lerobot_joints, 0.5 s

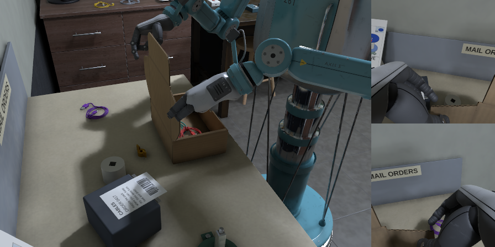R joints 7 24 -9 129 6 -73 83, 494 -236 193, 51 50 -71, 71 -71 1, 16, tips 15 25 124, 15 68 125, 6 44 74. L joints 57 37 -66 100 30 -47 97, 576 70 194, 18 -68 -71, -97 -26 0, 15, tips 15 -25 125, 15 -68 125, 6 -43 74. Torso joints 380. Base. Camera 913 575 577, -47 -67 -57, -82 57 1
{"right_j1.pos": 7.0, "right_j2.pos": 24.2, "right_j3.pos": -8.6, "right_j4.pos": 128.9, "right_j5.pos": 5.7, "right_j6.pos": -73.0, "right_j7.pos": 82.9, "right_grip.pos": 16, "right_thumb_x.pos": 15.3, "right_thumb_y.pos": 25.4, "right_thumb_z.pos": 124.1, "right_index_x.pos": 15.5, "right_index_y.pos": 68.3, "right_index_z.pos": 125.1, "right_middle_x.pos": 5.9, "right_middle_y.pos": 43.7, "right_middle_z.pos": 74.0, "left_j1.pos": 57.0, "left_j2.pos": 36.9, "left_j3.pos": -65.5, "left_j4.pos": 99.9, "left_j5.pos": 30.4, "left_j6.pos": -46.9, "left_j7.pos": 97.2, "left_grip.pos": 16, "left_thumb_x.pos": 15.3, "left_thumb_y.pos": -25.4, "left_thumb_z.pos": 124.6, "left_index_x.pos": 15.2, "left_index_y.pos": -68.2, "left_index_z.pos": 125.1, "left_middle_x.pos": 6.3, "left_middle_y.pos": -43.2, "left_middle_z.pos": 74.1, "t1.pos": 380.1, "forward.pos": 0.0, "left.pos": 0.0, "turn_left.pos": 0.0}

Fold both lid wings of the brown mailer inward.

{"right_j1.pos": 7.7, "right_j2.pos": 22.3, "right_j3.pos": -10.9, "right_j4.pos": 127.8, "right_j5.pos": 3.0, "right_j6.pos": -72.9, "right_j7.pos": 83.3, "right_grip.pos": 16, "right_thumb_x.pos": 15.1, "right_thumb_y.pos": 26.0, "right_thumb_z.pos": 124.0, "right_index_x.pos": 15.3, "right_index_y.pos": 68.5, "right_index_z.pos": 125.1, "right_middle_x.pos": 5.8, "right_middle_y.pos": 43.8, "right_middle_z.pos": 73.5, "left_j1.pos": 56.0, "left_j2.pos": 34.9, "left_j3.pos": -65.5, "left_j4.pos": 100.0, "left_j5.pos": 27.8, "left_j6.pos": -48.2, "left_j7.pos": 98.6, "left_grip.pos": 16, "left_thumb_x.pos": 15.3, "left_thumb_y.pos": -26.1, "left_thumb_z.pos": 124.3, "left_index_x.pos": 15.1, "left_index_y.pos": -68.5, "left_index_z.pos": 125.5, "left_middle_x.pos": 5.9, "left_middle_y.pos": -43.2, "left_middle_z.pos": 74.6, "t1.pos": 380.1, "forward.pos": 0.3, "left.pos": 0.2, "turn_left.pos": 0.0}
